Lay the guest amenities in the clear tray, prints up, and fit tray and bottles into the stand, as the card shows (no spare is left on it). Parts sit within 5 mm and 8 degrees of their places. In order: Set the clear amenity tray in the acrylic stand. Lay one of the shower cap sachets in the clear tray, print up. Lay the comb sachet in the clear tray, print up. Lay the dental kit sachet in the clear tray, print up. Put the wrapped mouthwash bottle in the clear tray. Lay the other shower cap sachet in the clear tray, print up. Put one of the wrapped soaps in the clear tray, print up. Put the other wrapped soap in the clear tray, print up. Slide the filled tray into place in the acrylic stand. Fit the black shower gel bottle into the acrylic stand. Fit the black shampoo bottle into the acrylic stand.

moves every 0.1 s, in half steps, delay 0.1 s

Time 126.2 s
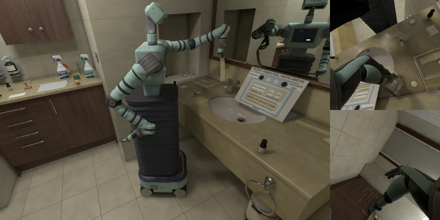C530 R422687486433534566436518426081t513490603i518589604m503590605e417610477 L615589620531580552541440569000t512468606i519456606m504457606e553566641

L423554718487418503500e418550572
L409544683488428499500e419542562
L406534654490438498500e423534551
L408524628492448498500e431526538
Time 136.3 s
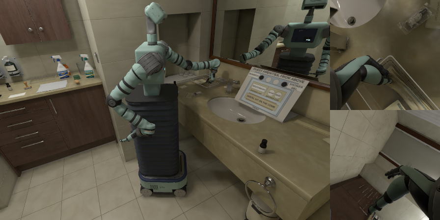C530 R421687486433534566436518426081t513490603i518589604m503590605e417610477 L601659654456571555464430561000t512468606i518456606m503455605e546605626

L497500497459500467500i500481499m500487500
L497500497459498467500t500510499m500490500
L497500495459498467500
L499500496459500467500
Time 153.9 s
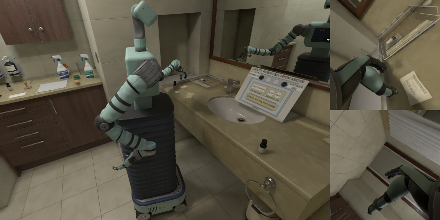C530 R424687428419534547457518412081t513490603i518589604m503590605e422610418 L541654676500600501428501430054t513494604i518427605m504428605e482618602

Lt500491500i500508500m500508500
Lt500492500i500509500m500509500
Li500503500m500501500
Lt499500500i500501500m500501500
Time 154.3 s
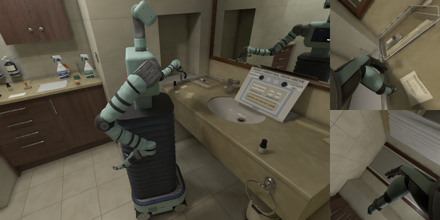C530 R424687428419534547457518412081t513490603i518589604m503590605e422610418 L541654676500600501428501430042t513488604i518434605m504434605e482618602

Lt500497500i500505500m500504500
Lt500496500i500505500m500505500
Lm500504500
Lt500496500i500503500m500501500
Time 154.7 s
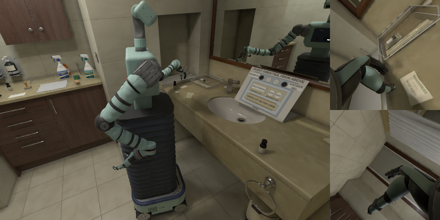C530 R424687428419534547457518412081t513490603i518589604m503590605e422610418 L541654676500600501428501430033t513484604i517439605m504438605e482618602

Lt500500501i500501500m500501500
Lt500498500i500502500m500501500
Lt499500500i500499500
Lt500499500
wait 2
L503496497500502500500
L509496488501512502500
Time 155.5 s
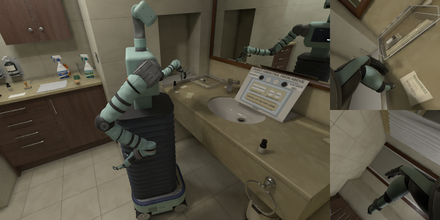C530 R424687428419534547457518412081t513490603i518589604m503590605e422610418 L541654676500600501428501430030t513482605i517439605m504439605e482618602

L522496468500532508500
L536496447501556515500e501490511
L545496427504580516500e498488516
L545500408504602516500e500486516
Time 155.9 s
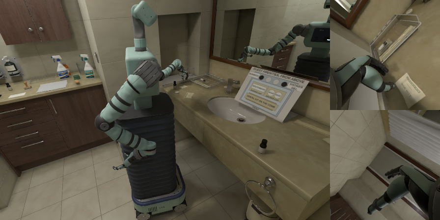C530 R424687428419534547457518412081t513490603i518589604m503590605e422610418 L545654670495600502414496450030t513482605i517439605m504439605e482618602

L541502395504622516500e501482519
L531504384505636512500e503480521
L517506383503642503500e501478519
L500508385498644493500e500478518
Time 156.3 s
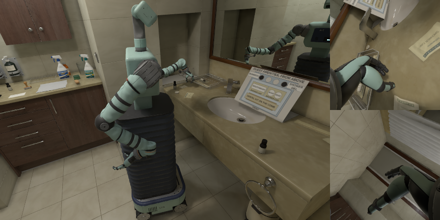C530 R424687428419534547457518412081t513490603i518589604m503590605e422611418 L554655648491598516407485535030t513482605i517439605m504439605e482614606

L487510394491638485500e500480518
L478510406486626480500e502482517
L474508421481610477500e502482515
L475504436479588478500e503484513
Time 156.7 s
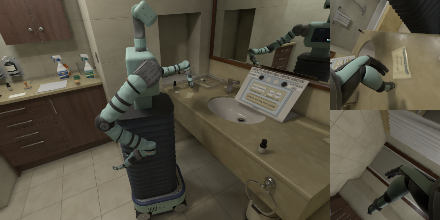C530 R424687428419534547457518412081t513490603i518589604m503590605e422610418 L553658624516598510483493598030t513482605i517439605m504439605e481611610

L477502451482566481500e502490509
L483500469485544486500e501492504
L489498485491522494500
hold
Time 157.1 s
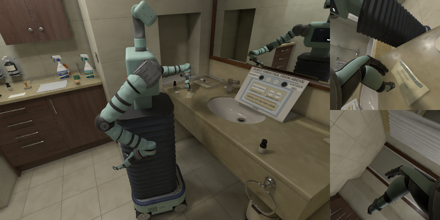C530 R424687428419534547457518412081t513490603i518589604m503590605e422610418 L548659613530594485534504594030t513482605i517439605m504439605e481608612

hold
hold
L501508496500502500500
L499522496498502500500
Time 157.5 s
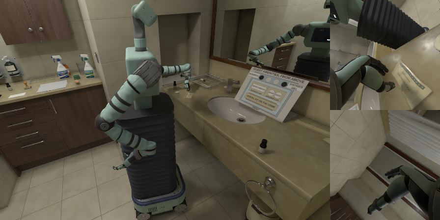C530 R424687428419534547457518412081t513490603i518589604m503590605e422610418 L548659613530594483537505593030t513482605i517439605m504439605e481608612

L497532495498502501500
L498536493500504502500
L497532495500504500500
L497526495500502500500
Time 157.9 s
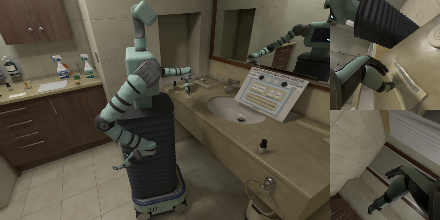C530 R424687428419534547457518412081t513490603i518589604m503590605e422610418 L547667611529594481539506592030t513482605i517439605m504439605e484610609

L499518496
L499512498
L492506492500504500500
L483500484500508500500
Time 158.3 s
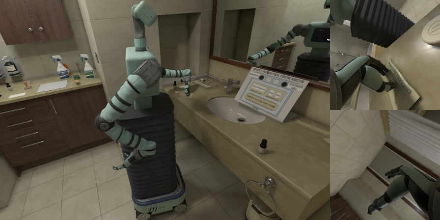C530 R424687428419534547457518412081t513490603i518589604m503590605e422610418 L546671611529594481540506591030t513482605i517439605m504439605e485611607

L473498477500510500500
L468498471500512500500
L466498471500514500500
L466498471500514500500
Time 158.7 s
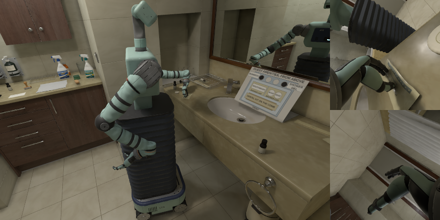C530 R424687428419534547457518412081t513490603i518589604m503590605e422610418 L540671606528594479548506588030t512482605i517439605m504439605e479614608

L466498471500514502500
L466498471500514502500
L466498469498514500500
L466498471498514500500
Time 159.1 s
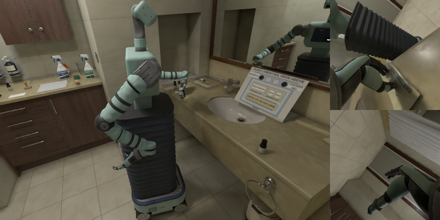C530 R424687428419534547457518412081t513490603i518589604m503590605e422610418 L533671599525594476557505582030t512482605i517439605m504439605e471616608

L471498476500512502500
L480496481500508502500
L490488489
L496480493502502499500
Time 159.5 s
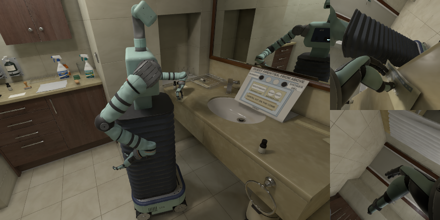C530 R424687428419534547457518412081t513490603i518589604m503590605e422610418 L527671595523594474563506577030t513482605i517439605m504439605e466616609

L493480486518498492500
L485484478535494484500e442516486
L480488472544492480500
L481492470547492479500
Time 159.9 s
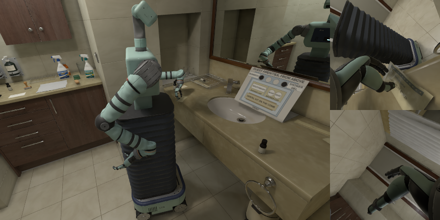C530 R424687428419534547457518412081t513490603i518589604m503590605e422610418 L524667592531595493561486578030t513482605i517439605m504439605e458617608

L483494469547492479500
L483496469545492478500e449528458
L482498473545492478500e452528451
L484498473547490479500e457526450
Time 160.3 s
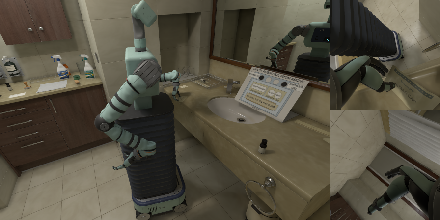C530 R424687428419534547457518412081t513490603i518589604m503590605e422610418 L520666586546584528550449570030t513482605i517439605m504439605e445622601

L486502474547490479500e462522447
L485508476547492479500
L488520481548492479500
L491530485547490479500
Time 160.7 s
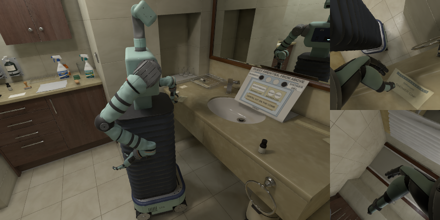C530 R424687428419534547457518412081t513490603i518589604m503590605e422610418 L517667582556560557535420550030t513482605i517439605m504439605e437627590

L494532490540492481500
L498528493530496487500
L501516496518500494500
hold
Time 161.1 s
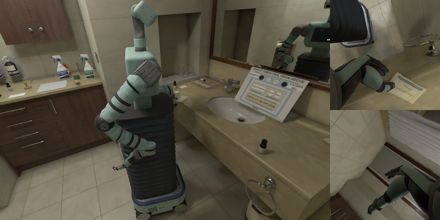C530 R424687428419534547457518412081t513490603i518589604m503590605e422610418 L516672581558535573522406528030t513482605i517439605m504439605e434629584

L500500500500500500500
hold
hold
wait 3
L503500503
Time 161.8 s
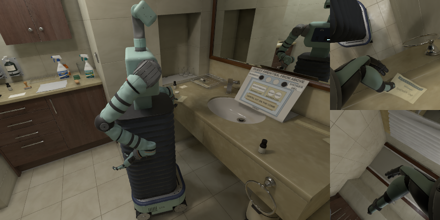C530 R424687428419534547457518412081t513490603i518589604m503590605e422610418 L516673581559534573521406527030t513482605i517439605m504439605e434629584

hold
hold
hold
L509498506500496500500t500494500i500505500m500505500
L517500513500490500500
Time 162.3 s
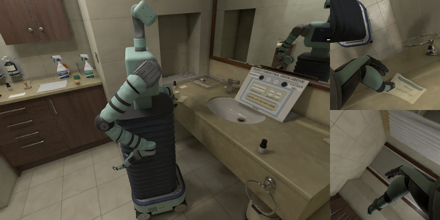C530 R424687428419534547457518412081t513490603i518589604m503590605e422610418 L516673581559534573521406527030t513482605i517439605m504439605e434629584

L525500516500486500500t500494500i500505500
L528498519500486500500t500495500i500505500m500505500
L524498518500486500500t500495500i500505500
L519500513500490500500t500495500i500505500m500505500
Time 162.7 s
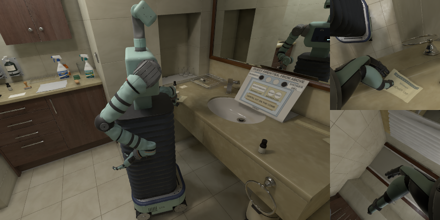C530 R424687428419534547457518412081t513490603i518589604m503590605e422610418 L520673585552534578519406529018t513475605i517445605m504445605e438632582

L511500507500494500500t500495500i500506500m500505500
Lt500495500i500506500m500505500
Lt500494500i500506500m500505500
L503496503t500494500i500506500m500506500
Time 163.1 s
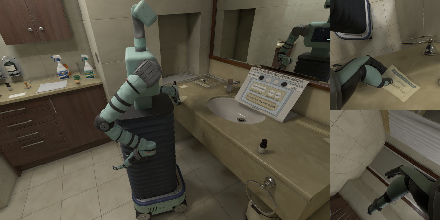C530 R424687428419534547457518412081t513490603i518589604m503590605e422610418 L523673586547534581517406530007t513470605i517451606m504449606e441633580

Lt500494499i500506499m500506499
Lt500493499i500507498m500507499
L505498503i500508498m500508499
Lt500497499i500504499
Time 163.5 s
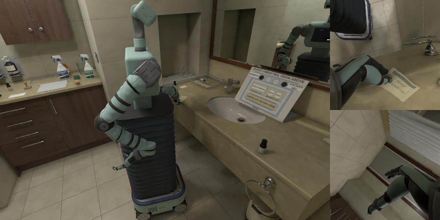C530 R424687428419534547457518412081t513490603i518589604m503590605e422610418 L522673586547534581517406530001t513467606i518454606m504451607e441633580

Lm500509498
Lt501496499i499504499
Lt502491498i499507498m500506497
hold
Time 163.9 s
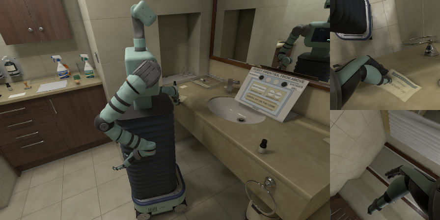C530 R424687428419534547457518412081t513490603i518589604m503590605e422610418 L522673586547535581517406530000t511467605i518456606m504453608e441633580

hold
hold
hold
hold
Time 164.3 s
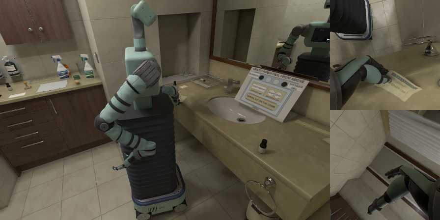C530 R424687428419534547457518412081t513490603i518589604m503590605e422610418 L522673586547535581517406530000t511466606i519456606m504453607e441633580

L503486503
L501472504
L506458510
L513444514
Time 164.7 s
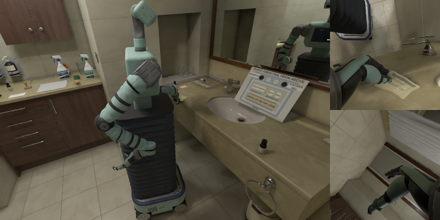C530 R424687428419534547457518412081t513490603i518589604m503590605e422610418 L522671587547534581517406530000t511466606i519456606m504454607e440633579

L516426518500500502500
L518410527497498503500
L520412544496486501500
L522422561496472501500
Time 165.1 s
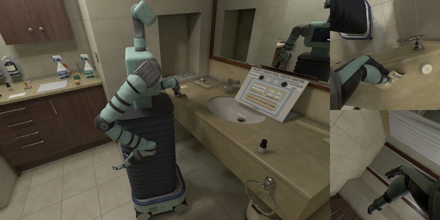C530 R424687428419534547457518412081t513490603i518589604m503590605e422610418 L525655591547536580518407532000t511466606i519456606m504454607e444635576

L522446576496458501500
L520468583494446499500
L518478587494442499500
L518482587494442499500
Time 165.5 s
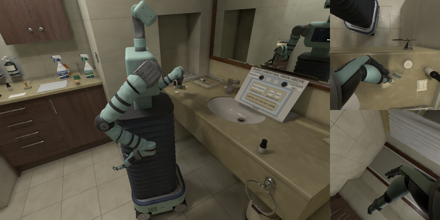C530 R424687428419534547457518412081t513490603i518589604m503590605e422610418 L528643607522541589507409540000t511466606i519456606m504454607e462638567

L517482589494442499500
L517482589496442499500
L517482589496444499500
L517480591495444497500
